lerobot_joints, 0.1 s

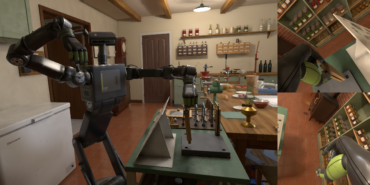R joints 10 116 25 111 111 -79 30, 375 -359 487, 0 0 -100, 100 0 0, 22, tips 15 21 124, 15 72 125, 6 43 74, -10 40 66, -21 39 60. L joints 89 27 -83 63 101 -61 -24, 623 87 245, -1 -1 -100, -53 85 0, 10, tips 15 -29 125, 16 -63 126, 6 -44 68, -10 -41 61, -22 -40 55. Torso joints 442. Base. Camera 1119 -759 514, -70 70 -17, 71 70 -4
{"right_j1.pos": 10.5, "right_j2.pos": 115.8, "right_j3.pos": 25.3, "right_j4.pos": 110.6, "right_j5.pos": 110.6, "right_j6.pos": -78.9, "right_j7.pos": 30.0, "right_grip.pos": 22, "right_thumb_x.pos": 14.6, "right_thumb_y.pos": 21.1, "right_thumb_z.pos": 124.2, "right_index_x.pos": 15.2, "right_index_y.pos": 72.0, "right_index_z.pos": 125.1, "right_middle_x.pos": 6.0, "right_middle_y.pos": 43.5, "right_middle_z.pos": 74.4, "right_ring_x.pos": -10.0, "right_ring_y.pos": 40.1, "right_ring_z.pos": 65.9, "right_little_x.pos": -21.3, "right_little_y.pos": 39.3, "right_little_z.pos": 59.5, "left_j1.pos": 88.5, "left_j2.pos": 26.6, "left_j3.pos": -82.8, "left_j4.pos": 63.4, "left_j5.pos": 100.8, "left_j6.pos": -60.9, "left_j7.pos": -24.4, "left_grip.pos": 10, "left_thumb_x.pos": 15.3, "left_thumb_y.pos": -28.7, "left_thumb_z.pos": 124.5, "left_index_x.pos": 15.7, "left_index_y.pos": -63.1, "left_index_z.pos": 125.8, "left_middle_x.pos": 6.2, "left_middle_y.pos": -43.7, "left_middle_z.pos": 68.3, "left_ring_x.pos": -10.4, "left_ring_y.pos": -41.2, "left_ring_z.pos": 60.9, "left_little_x.pos": -21.7, "left_little_y.pos": -40.2, "left_little_z.pos": 55.3, "t1.pos": 441.7, "forward.pos": 0.0, "left.pos": 0.0, "turn_left.pos": 0.0}

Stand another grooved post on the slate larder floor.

{"right_j1.pos": 10.5, "right_j2.pos": 115.9, "right_j3.pos": 25.3, "right_j4.pos": 110.6, "right_j5.pos": 110.6, "right_j6.pos": -78.9, "right_j7.pos": 30.0, "right_grip.pos": 22, "right_thumb_x.pos": 14.8, "right_thumb_y.pos": 21.0, "right_thumb_z.pos": 124.2, "right_index_x.pos": 15.0, "right_index_y.pos": 72.2, "right_index_z.pos": 125.1, "right_middle_x.pos": 6.0, "right_middle_y.pos": 43.5, "right_middle_z.pos": 74.5, "right_ring_x.pos": -10.1, "right_ring_y.pos": 40.1, "right_ring_z.pos": 65.9, "right_little_x.pos": -21.0, "right_little_y.pos": 39.3, "right_little_z.pos": 59.7, "left_j1.pos": 87.1, "left_j2.pos": 26.4, "left_j3.pos": -81.7, "left_j4.pos": 61.6, "left_j5.pos": 102.6, "left_j6.pos": -61.1, "left_j7.pos": -25.6, "left_grip.pos": 0, "left_thumb_x.pos": 15.9, "left_thumb_y.pos": -34.2, "left_thumb_z.pos": 123.4, "left_index_x.pos": 16.2, "left_index_y.pos": -58.6, "left_index_z.pos": 124.6, "left_middle_x.pos": 6.1, "left_middle_y.pos": -43.6, "left_middle_z.pos": 68.1, "left_ring_x.pos": -10.5, "left_ring_y.pos": -41.4, "left_ring_z.pos": 60.7, "left_little_x.pos": -21.4, "left_little_y.pos": -40.2, "left_little_z.pos": 55.3, "t1.pos": 441.7, "forward.pos": 0.0, "left.pos": 0.1, "turn_left.pos": 0.0}
